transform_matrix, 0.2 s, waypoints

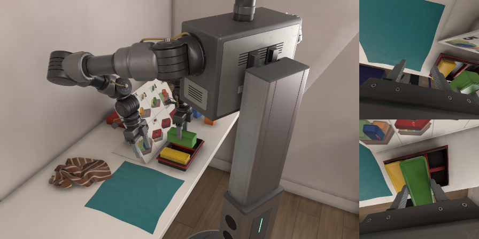R 313 23 126, -1 0 -100, 49 -87 0, 55. L 295 239 134, -27 -15 -95, 49 -87 -1, 66. Base. Camera -645 751 977, 67 -50 -54, -58 -81 2
right matrix: 0.874 0.486 -0.005 0.313 0.486 -0.874 -0.004 0.023 -0.007 0.001 -1.000 0.126; gripper: 0.055
left matrix: 0.828 0.493 -0.267 0.295 0.471 -0.870 -0.146 0.239 -0.304 -0.005 -0.953 0.134; gripper: 0.066
base: 0.000 0.000 0.000

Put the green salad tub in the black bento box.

right matrix: 0.874 0.486 -0.005 0.312 0.486 -0.874 -0.001 0.024 -0.005 -0.001 -1.000 0.122; gripper: 0.049
left matrix: 0.828 0.493 -0.267 0.295 0.471 -0.870 -0.145 0.238 -0.304 -0.006 -0.953 0.134
